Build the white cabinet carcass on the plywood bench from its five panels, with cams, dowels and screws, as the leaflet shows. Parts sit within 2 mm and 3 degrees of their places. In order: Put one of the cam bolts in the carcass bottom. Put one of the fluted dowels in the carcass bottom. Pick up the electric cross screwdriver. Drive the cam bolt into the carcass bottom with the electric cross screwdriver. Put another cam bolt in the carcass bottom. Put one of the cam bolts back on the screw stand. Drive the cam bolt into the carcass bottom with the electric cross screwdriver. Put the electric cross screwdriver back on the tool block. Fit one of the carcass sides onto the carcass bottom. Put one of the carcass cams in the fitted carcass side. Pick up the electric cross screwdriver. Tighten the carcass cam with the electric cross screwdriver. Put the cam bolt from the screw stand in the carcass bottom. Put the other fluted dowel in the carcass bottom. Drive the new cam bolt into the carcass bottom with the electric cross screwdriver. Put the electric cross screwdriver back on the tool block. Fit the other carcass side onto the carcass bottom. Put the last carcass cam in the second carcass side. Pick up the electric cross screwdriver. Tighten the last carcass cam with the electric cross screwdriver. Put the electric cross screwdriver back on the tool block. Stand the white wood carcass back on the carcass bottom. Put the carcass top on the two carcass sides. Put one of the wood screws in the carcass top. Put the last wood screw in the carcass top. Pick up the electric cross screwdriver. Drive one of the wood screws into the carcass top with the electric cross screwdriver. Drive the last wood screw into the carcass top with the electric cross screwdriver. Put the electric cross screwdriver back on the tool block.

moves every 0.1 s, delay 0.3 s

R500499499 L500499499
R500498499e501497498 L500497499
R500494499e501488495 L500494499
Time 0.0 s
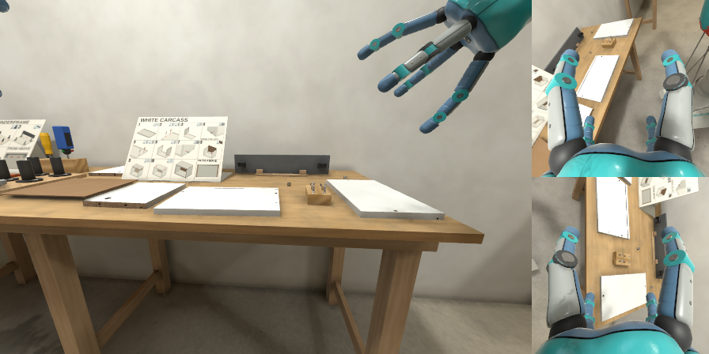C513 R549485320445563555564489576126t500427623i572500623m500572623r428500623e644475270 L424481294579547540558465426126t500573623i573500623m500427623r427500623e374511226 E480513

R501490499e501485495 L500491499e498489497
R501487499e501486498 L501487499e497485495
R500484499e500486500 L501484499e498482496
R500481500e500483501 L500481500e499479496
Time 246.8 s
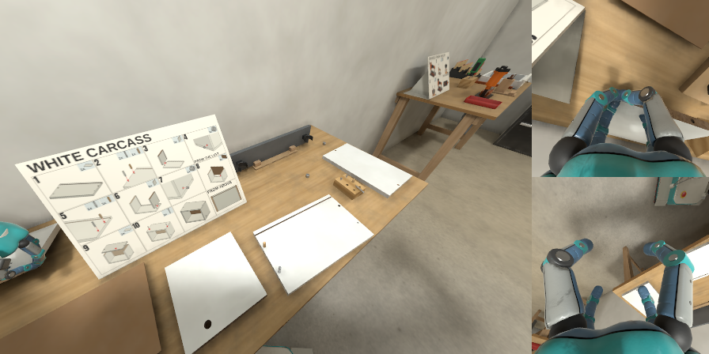C541 R643556289500600500431500573088t500447623i546500623m500548623r452500623e650475222 L373602288501600501526500403000t500504619i501500621m500494622r449500623e367483260 E502542

Rt500508499i481500496m500481496r519500496 L523472499499486497500r564497463e498480499
Rt500503500i499500500m500498500r501500500 L534472499498480495500r564497463
Rt500512498i486500497m500485497r515500497 L541473498497477494500t500471470r564497463
Rt500500501i508500501m500508501r492500501 L544473496497475494500r563497463
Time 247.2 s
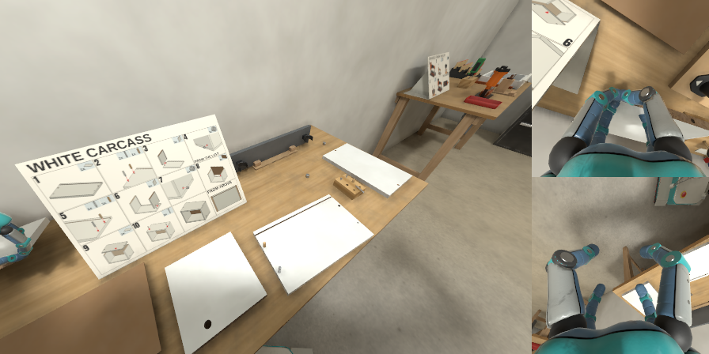C541 R643556289500600500431500573075t500455623i542500623m500543623r457500623e650475222 L377591288503600500534499406000t500504619i502500621m500494622r449500623e364473257 E502542

Ri507500501 L544474494496473493500r564497463
R495498500500502500500t500495501 L540477492494471493500r564497463
R486496501501505501500t500498500 L535480493491467492500r564497463
R474494503502510502500 L532487495489463491500r564497463e502499503
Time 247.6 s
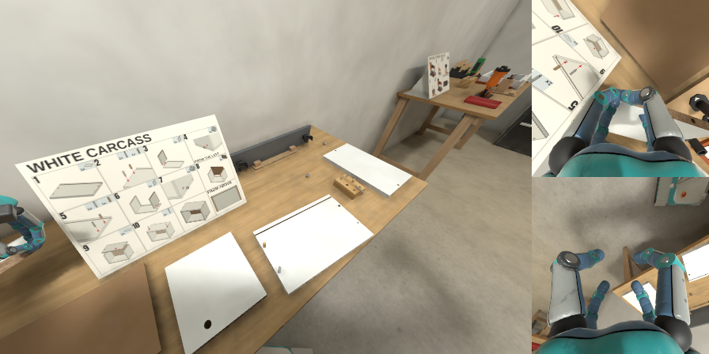C541 R643556289500600500431500573060t500462623i535500622m500535622r465500622e650475222 L395580287514599499564490424000t500504619i502500621m500494622r449500623e363466255 E502542

R460492505502516503500 L531495497487461490500r563497463e504506507
R451490507502519503500 L532501499484461490500r563497463e505511510
R448489508503520504500 L534505500482461490500r563497463e508515514
R448490507503520504500 L537507500481463490500t500472471r563497463
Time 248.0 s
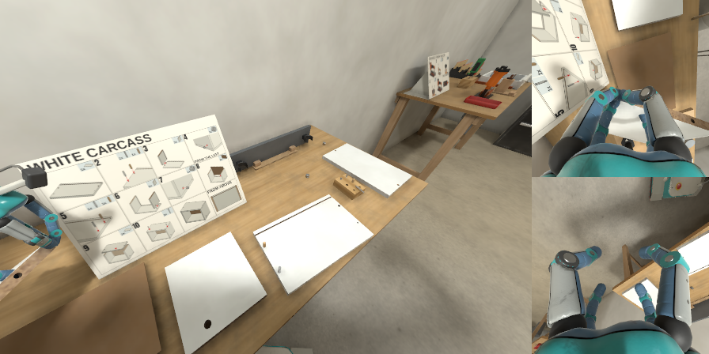C541 R635554290498600502440498580070t500458623i541500623m500542623r458500623e650475222 L411573284529596497590471467000t500504619i502500621m500494622r449500623e363464255 E502542

R448490507502520505500 L539507499479463491500r563497463
R447489507502521505500 L541506498476464491500r563497463
R448489507502521505500 L541506497475465490500r563497463
R447489507501521506500 L541506498473466490500r563497463
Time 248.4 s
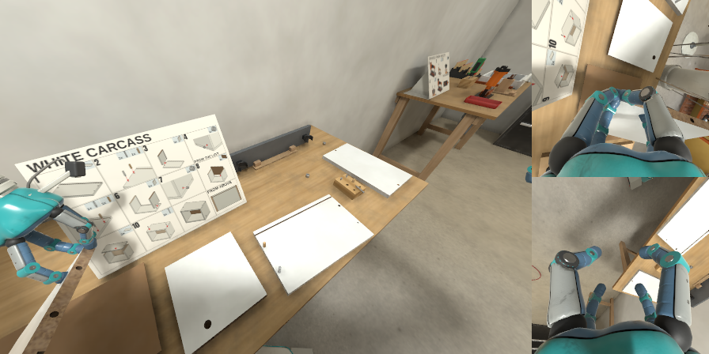C541 R612550293494600507466492594070t500458623i542500623m500542623r458500623e649479226 L427576284547588494585456529000t500504618i502500621m500494622r449500623e365470259 E502542

R447489507501520506500 L541506497472467491500r563497463
R447489507501520506500 L541506497470468491500r563497463
R448488507500521506500 L540506497469470491500r563497463
R448488506500521506500 L539506498468472491500r563497463
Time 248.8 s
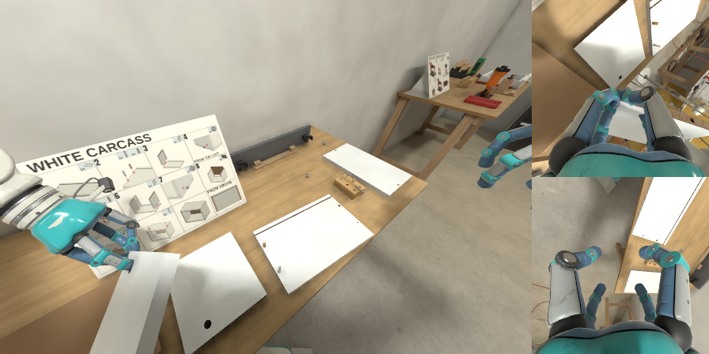C541 R589545296489599511497488599070t500458623i542500623m500542623r458500623e645489235 L445579284563577492549468581000t500504618i502500621m500494622r449500623e370480265 E502542

R447488507500520506500 L537507498466473491500r563497463
R448488507500520507500 L535508498465474491500r563497463
R448487507500520507500 L534508499465476491500r563497463
R447487506500520507500 L535508498463478491500r563497463
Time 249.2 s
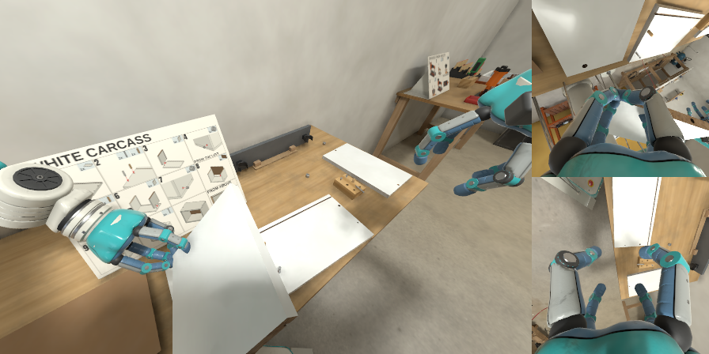C541 R566541299486598516529489595070t500458623i542500623m500542623r458500623e635501250 L463582283576564490506509599000t500504618i502500621m500494622r449500623e376493268 E502542

R449487507500520507500 L534508498463480491500r563497463
R448488507499520508500 L535507498462481492500r563497463
R448490506499519508500e461500527 L533507499463483492500r563497463
R451497505499517507500e464498522 L529505499468487493500r563497463
